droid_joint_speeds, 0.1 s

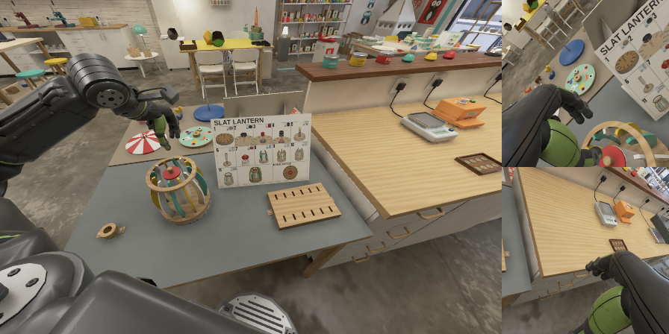R joints -4 102 44 129 92 -93 58, 350 -340 1197, 1 0 -100, 97 -25 1, 96, tips 15 -12 123, 21 106 124, 4 106 125, -13 107 122, -28 104 102. L joints 74 81 -48 125 71 -93 55, 411 367 1115, 0 1 -100, -96 -28 0, 40, tips 15 -19 125, 24 -74 126, 6 -75 125, -10 -40 66, -22 -39 59. Torso joints 441. Base. Head 17 46. Camera 98 24 1412, 67 21 -72, 30 -96 0

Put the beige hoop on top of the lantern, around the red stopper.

done
